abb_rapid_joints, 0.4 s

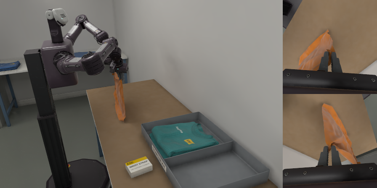R joints 112 65 -94 130 -71 15 105, 416 -143 1130, 18 37 -91, -83 55 6, 8. L joints 135 38 -125 125 -65 19 116, 417 152 1092, 11 0 -99, 82 57 9, 7. Torso joints 796. Base. Camera 107 -1569 1645, 27 87 -40, 95 -32 -5
T_ROB_R: MoveAbsJ [111.8,64.9,-94.2,129.5,-70.9,15.3,104.9], vmax, fine, tool0;
T_ROB_R: g_MoveTo 7.8;
T_ROB_L: MoveAbsJ [134.9,38.1,-125.4,124.6,-65.2,19.1,116.2], vmax, fine, tool0;
T_ROB_L: g_MoveTo 7.5;
Set_torso [796.5];
Set_base [0.0,0.0,0.0];

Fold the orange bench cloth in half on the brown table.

T_ROB_R: MoveAbsJ [108.1,61.1,-98.7,121.6,-66.0,10.4,99.0], vmax, fine, tool0;
T_ROB_R: g_MoveTo 4.0;
T_ROB_L: MoveAbsJ [128.4,34.9,-126.7,115.7,-63.3,15.5,111.3], vmax, fine, tool0;
T_ROB_L: g_MoveTo 7.6;
Set_base [0.0,0.1,0.0];
